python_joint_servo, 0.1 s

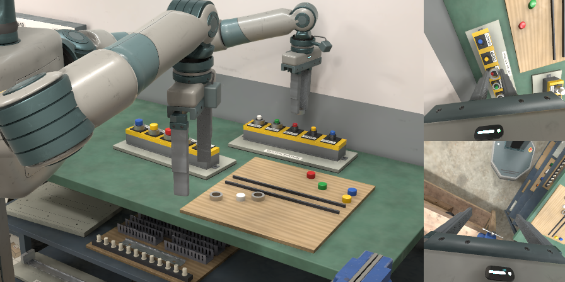R joints 113 39 -87 116 -66 98 -102, 495 -166 311, 0 0 -100, 0 100 0, 128. L joints 66 70 -49 74 77 -105 152, 564 672 143, 0 0 -100, -45 -89 1, 31. Torso joints 709. Base. Camera 807 -1221 820, -24 89 -38, 97 25 0
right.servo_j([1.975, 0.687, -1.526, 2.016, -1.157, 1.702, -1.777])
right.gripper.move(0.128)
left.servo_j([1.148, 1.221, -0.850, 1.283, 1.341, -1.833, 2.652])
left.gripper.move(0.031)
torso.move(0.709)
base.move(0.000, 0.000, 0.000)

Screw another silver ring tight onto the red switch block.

right.servo_j([1.976, 0.686, -1.526, 2.015, -1.156, 1.703, -1.778])
left.servo_j([1.124, 1.253, -0.876, 1.274, 1.358, -1.781, 2.823])
left.gripper.move(0.000)
